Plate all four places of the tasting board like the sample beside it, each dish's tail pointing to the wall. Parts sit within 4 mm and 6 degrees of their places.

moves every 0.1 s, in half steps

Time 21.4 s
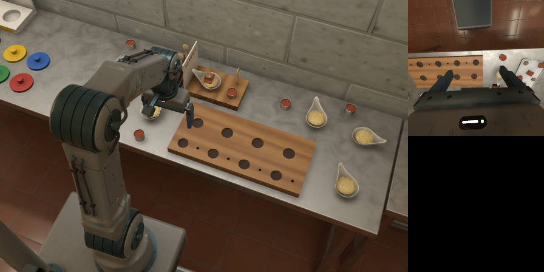C558 R470760427499600499406500533110e448654356

hold
R500498500
R500496500
R494496504
R483498511
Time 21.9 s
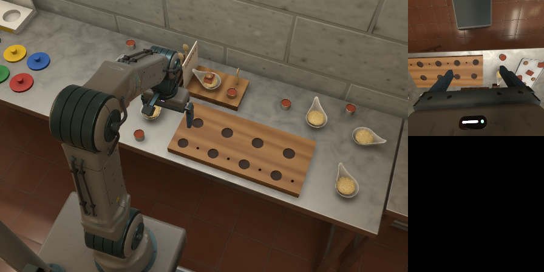C558 R470759427499600499406499533110e448654356

R470514523500502500500
R457538533500502500460
R450562540500502500460
R445580541500502500460
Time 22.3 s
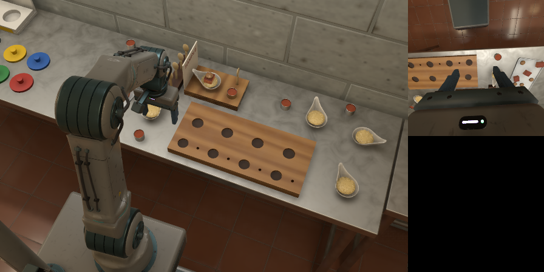C558 R462767433499600499406500535070e448655364

R443592540502502501481
R445598541
R445600541503502499500
R445600541
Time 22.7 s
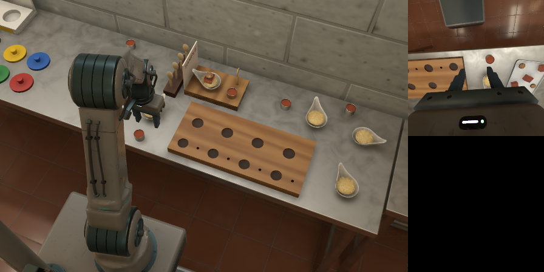C558 R450787442500600499407500536051e448662384

R449594538502502501500
R457584533
R469566524502502501500
R480548514
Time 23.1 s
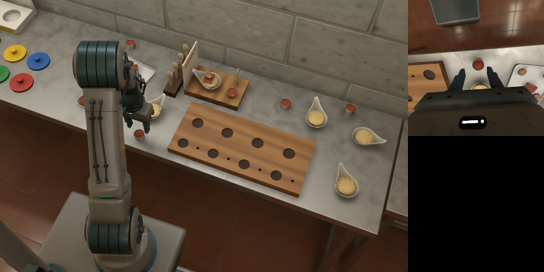C558 R441805448500600500407500537051e445672401

R491528507
R497514503
R500506500
R500502500
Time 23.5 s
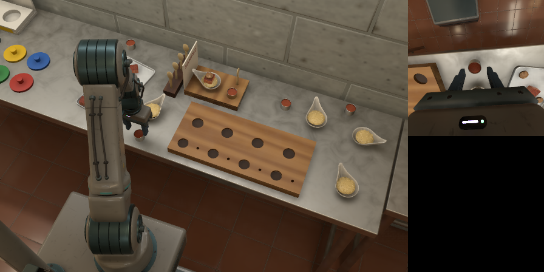C558 R439810449500600500407500538051e444675404

hold
hold
R503506499
R503514499
R504524500
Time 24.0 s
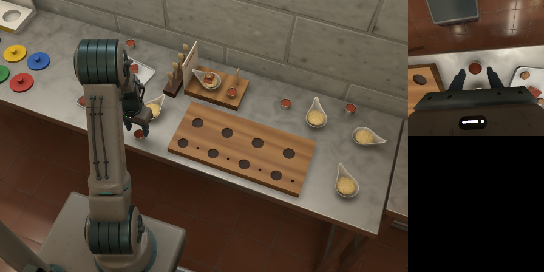C558 R440811449500600500407500538051e444676405

R504532500
R503530499
R500522500
R500514500
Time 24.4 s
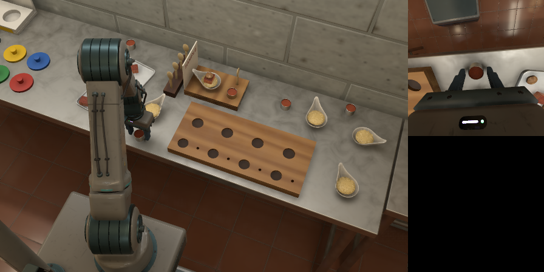C558 R440817449500600500407500538051e444679409

hold
R500502500
R499500497500500500480
hold
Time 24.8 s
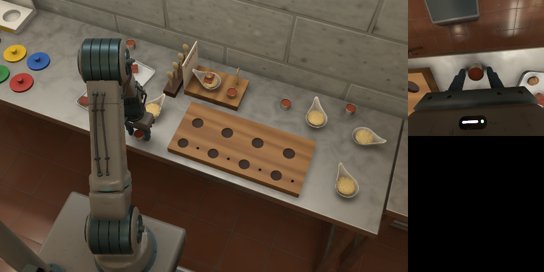C558 R440818449500600500407500538039e444680410

R500500500
hold
hold
hold
R503494499
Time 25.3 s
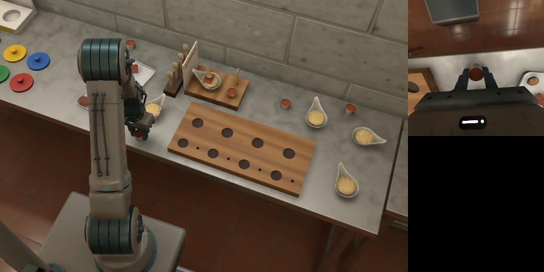C558 R440818449500600500407500538034e444680410

R505482498
R524462494
R548444487
R580440478
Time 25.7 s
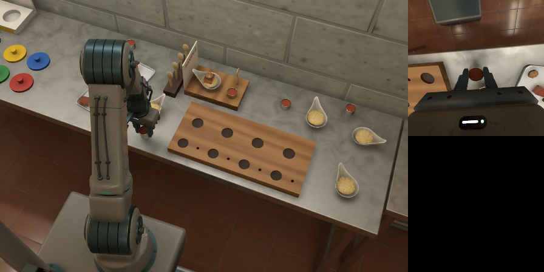C558 R447809447500600501407500538034e447675404

R603450472
R613474469
R609494469498500499500
R587508476
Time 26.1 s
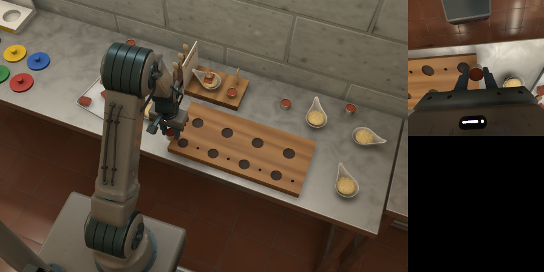C558 R470804441500600500407500538034e460670396

R562512484
R536512490
R517508494
R507504498
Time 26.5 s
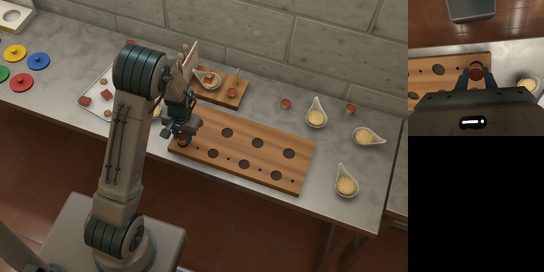C558 R477807439500600500407500538034e465671396

hold
hold
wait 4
R497510501
R495520502
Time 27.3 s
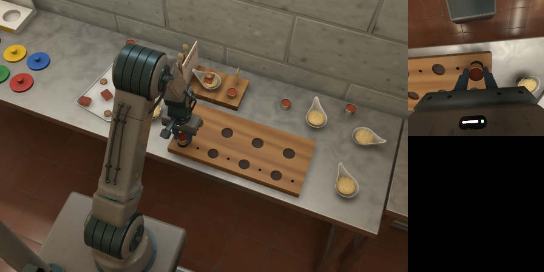C558 R477807439500600500407500538034e465672397

R497518503
R500510500
R501508498
R500510500
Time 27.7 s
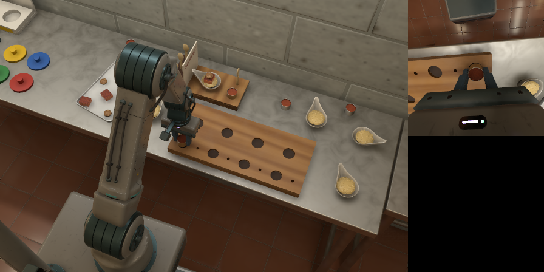C558 R476810439500600500407500538034e466674399

R500510500
R500508500
R501506498
hold
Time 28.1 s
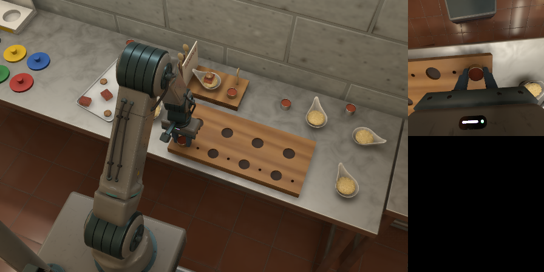C558 R476812439500600500407500538034e466675400

hold
R500502500500502500514
hold
hold
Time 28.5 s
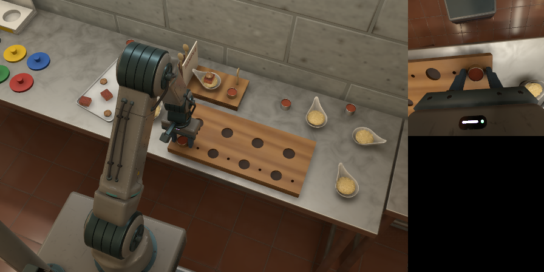C558 R476812439500600500408500538048e466675400

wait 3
R500492500
R502480501
R507456503
R519438507
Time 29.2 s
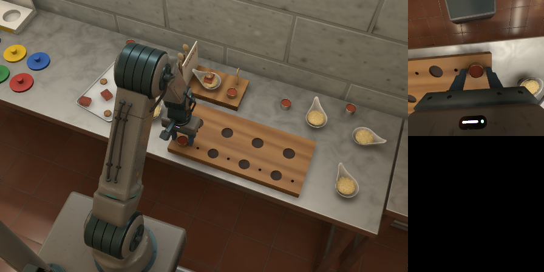C558 R477808440500600500408500538048e465672397

R548434521
R577446534
R603468545
R616486550501500498503
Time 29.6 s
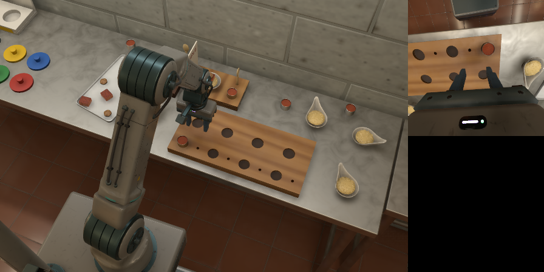C558 R492796446500600500408499538048e471671392

R621496554506500496500
R622500556510500495500
R622500556513500494500
R624502557516500493500
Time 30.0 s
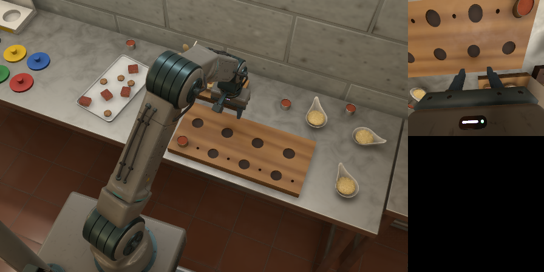C558 R518796458502600506408500538051e483680397

R624510557516500493500
R622518556513500494500
R620530556509500495500
R614538553
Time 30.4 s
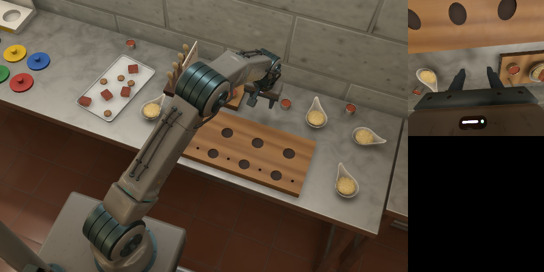C558 R544800470506599514408500538051e497694401

R601540548
R583538539
R557530529
R534522518
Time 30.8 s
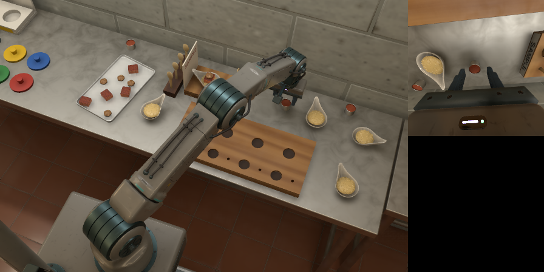C558 R562807478506599515408500538051e507715407

R515512510
hold
hold
R500500500
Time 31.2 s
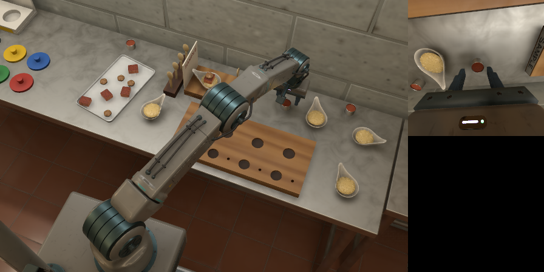C558 R564809479506599515408500538051e508719408

hold
hold
R499502504
R497504507
R497506507
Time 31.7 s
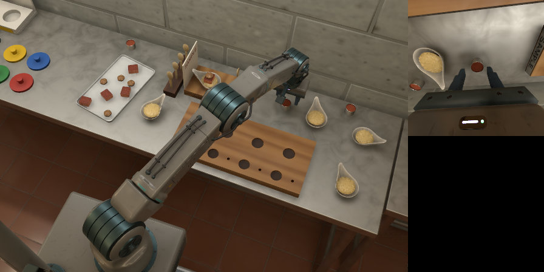C558 R564810480506599515408500538051e507719408

R498508506
R499512504
R499518502
R499524502
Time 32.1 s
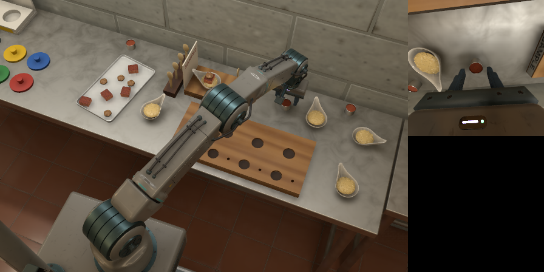C558 R564812481506599515408500538051e508722409

R500526500
R500522500
R500518500
R500510500
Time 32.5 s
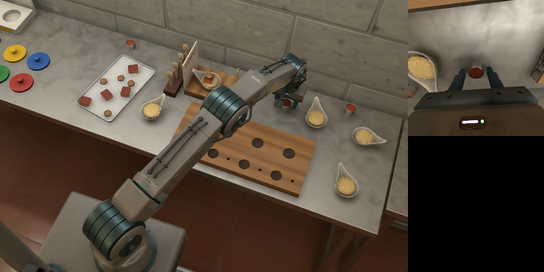C558 R564817481506599515408500538051e508724410

R500504500
hold
R500500500500500500480
hold
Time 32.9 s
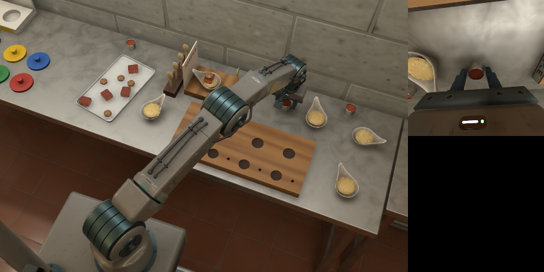C558 R564818481506599515408500538033e508725410

hold
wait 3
R498496499
R495488496
R481474484
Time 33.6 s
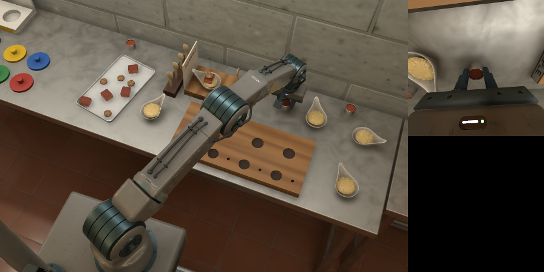C558 R563817481506599515408500538033e508723409

R463462468
R437452447
R414448430
R400452420
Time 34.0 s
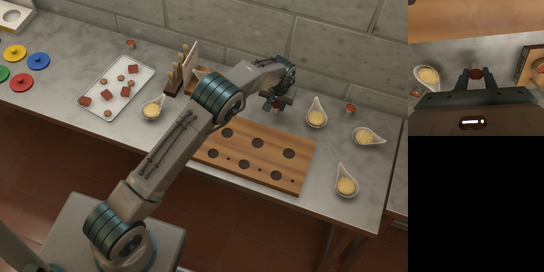C558 R551807471507599516408500538033e502701403

R397462417
R397478417
R397490417
R395498416499500502500
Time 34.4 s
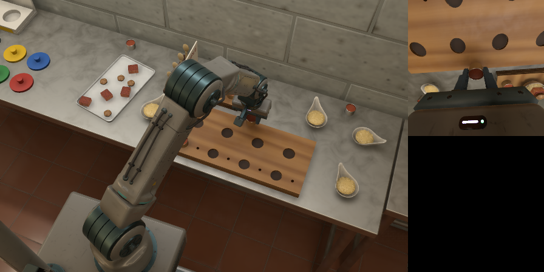C558 R529802453507599516408500538033e490681393

R397504417
R404510422
R412516429
R430520443
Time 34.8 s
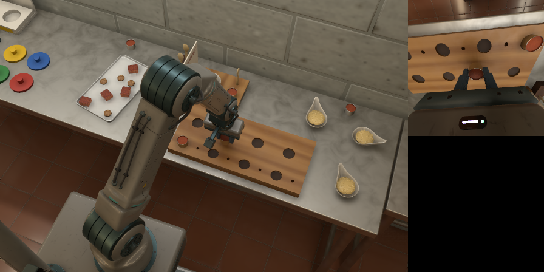C558 R508804436507599516408500539033e480671386

R448520458
R471516476
R485512488
R495508496
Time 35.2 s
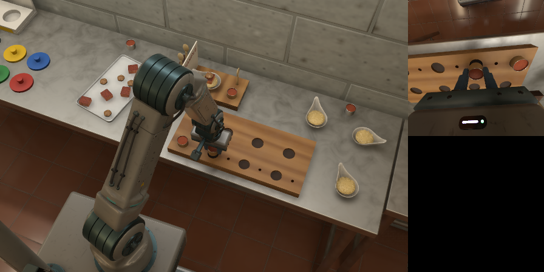C558 R501807430507599515408500539033e477670386

hold
hold
hold
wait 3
R502504501
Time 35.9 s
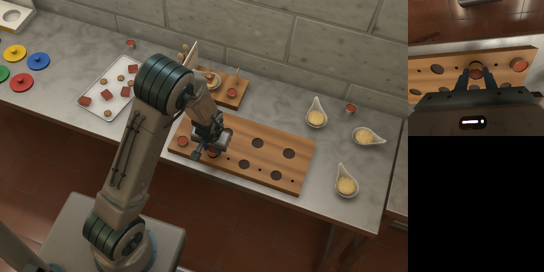C558 R501807430507599515408500539033e477670387

R501510503
R501510503
R499508502
R500508500
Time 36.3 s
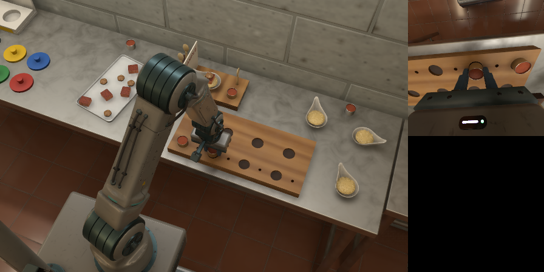C558 R501810430506599515408500539033e478671388

R500510500
R500510500
R500508500
hold
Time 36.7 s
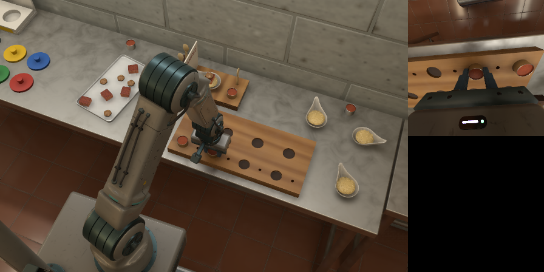C558 R501811430507599515408500539033e479673390

R500502500
hold
hold
R500502500502500501514
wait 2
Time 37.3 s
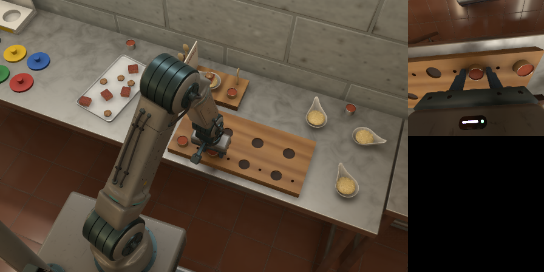C558 R501812430506599516408500539047e480673389

hold
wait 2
R500494500
R500484500
R498464499
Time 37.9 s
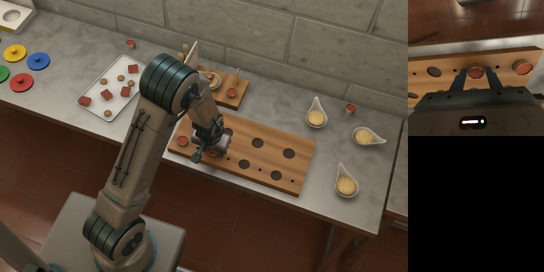C558 R501810430506598516408500539047e479672388

R493446502498496499500
R476432512500486500500
R454426525500474500500
R427426544500458500500
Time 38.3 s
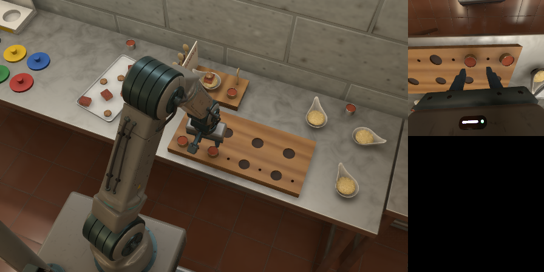C558 R496797433505599517404500529047e472665380

R405432562498444499476
R402450575496438500500
R410468583492434499500
R425484589486432497500
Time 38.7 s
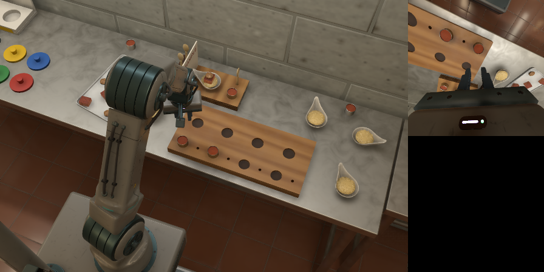C558 R476785448498599514401501485023e466663380

R438494594484432496500
R452500601485434494500
R465502606488434493500
R477502613492434493500
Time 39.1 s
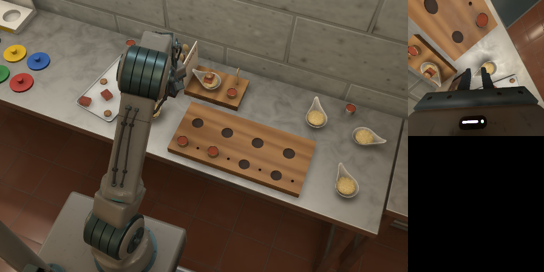C558 R465785469498600502421500439023e467673397

R489504616496436494500
R501510608499444497500
R506516595500454500500
R508520568502468501500
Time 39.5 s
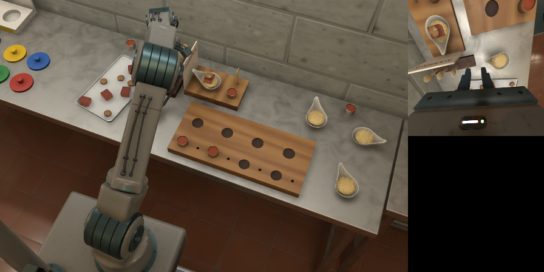C558 R464787492500600499453499412023e470689413

R507520543503480499500
R505514519
R502508507502498501500
hold
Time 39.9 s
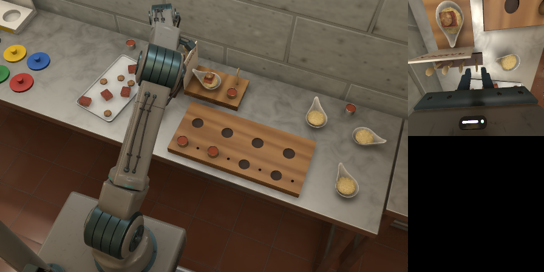C558 R465790498500600500461500408023e471695417

hold
hold
R498506499
R496518500
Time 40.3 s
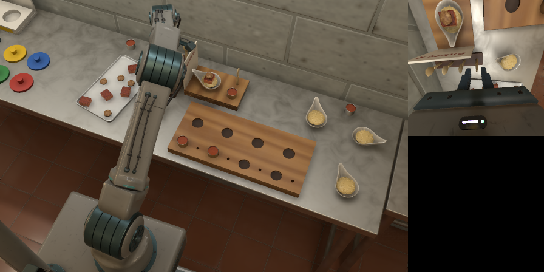C558 R465791498500600500461500408023e471695417

R496536500
R496550500
R497554501
R498550499
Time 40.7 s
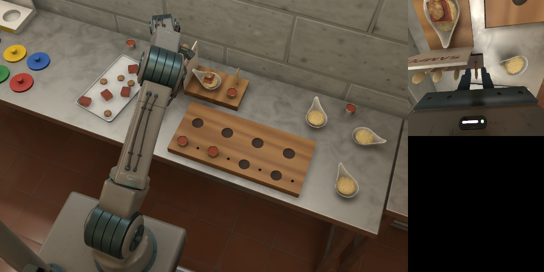C558 R464801498500600500461500408023e471699420

R500540500
R500526500
R500516500
hold
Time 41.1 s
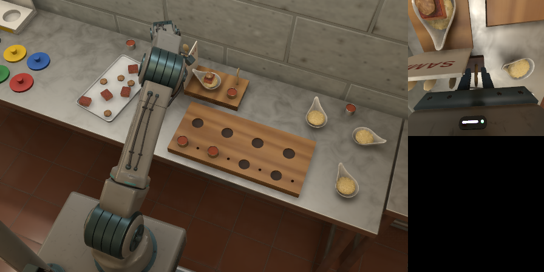C558 R464807498500600500461500408023e471702422

hold
R500500500500500500476
hold
hold
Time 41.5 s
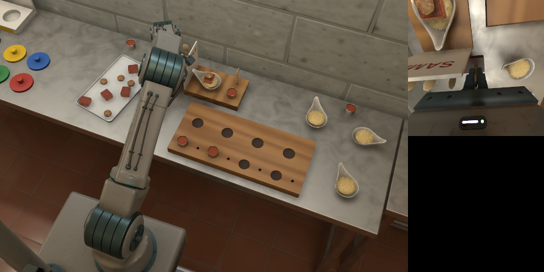C558 R464806498500600500461500408006e471702422

hold
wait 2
R500494500500500500504
R501490498
R501484498
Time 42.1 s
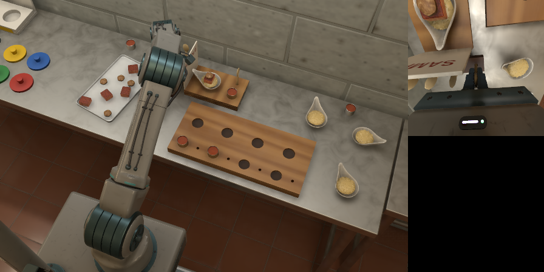C558 R464805497500600500461500408007e471702422

R500478500
R500464500
R501452496500504500500
R505456487500518500500
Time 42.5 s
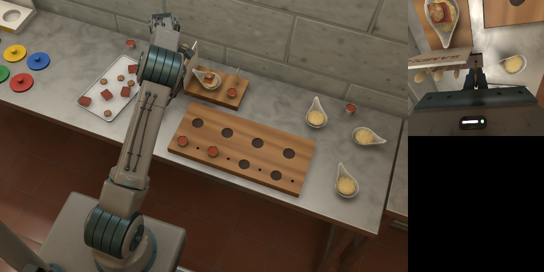C558 R464797497500600500459500409007e471698419

R510470474500536500500
R519486458500560500500e501460470
R522494444500580500500
R525498437499590502500
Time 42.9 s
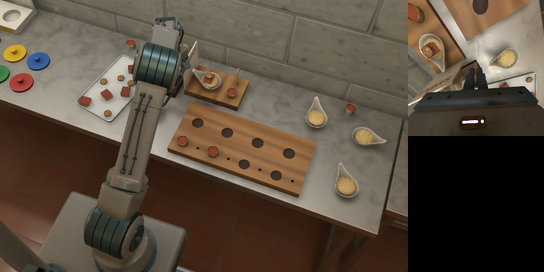C558 R468794487500600500421500439007e470689414

R524500434499594502500
R526500433500596500500
R527500431500596500500
R527500431500596500500
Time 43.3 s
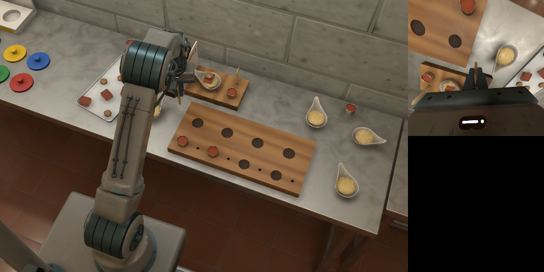C558 R474794473500600500400500505007e466680406

R526500433500596500500
R526498433502596501500
R526498433501596503500
R526500433499596502500
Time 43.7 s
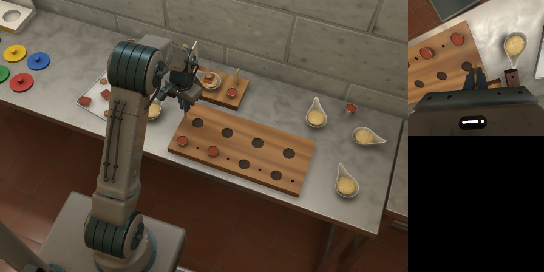C558 R479794458500600500428500570007e462673399

R526502433500596500500
R526500433500596500500
R526498433500596500500
R525500437499590502500
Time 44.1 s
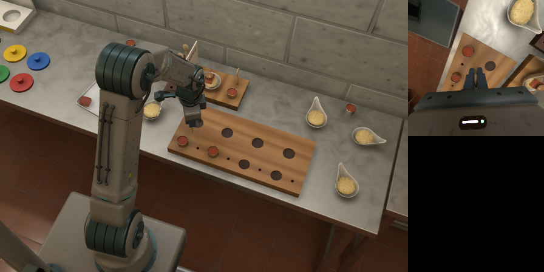C558 R485794444500600500491500600007e458669394

R523502442500582500500
R518506453500566500500
R513512466500548500500
R508516480500528500500
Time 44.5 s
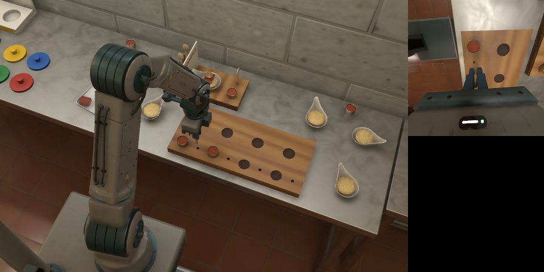C558 R488796435500600500535500594007e457667392

R504516491500514500500
R501510496
R500506500
hold
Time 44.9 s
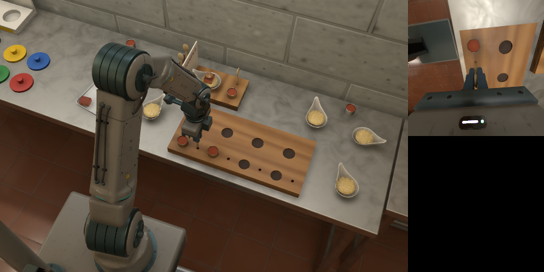C558 R489798435500600500538500592007e457668393

hold
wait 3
R501504498499500497500
R501508498
R501510498499502497500
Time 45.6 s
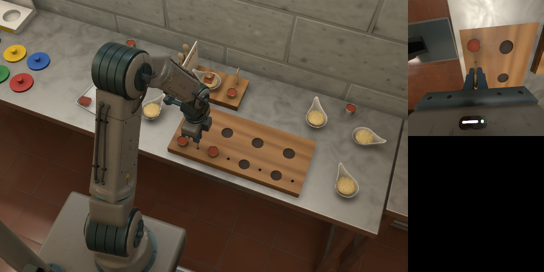C558 R489799434501600500538500592007e457668394

R500510500
R500510500
R500510500
R500512500
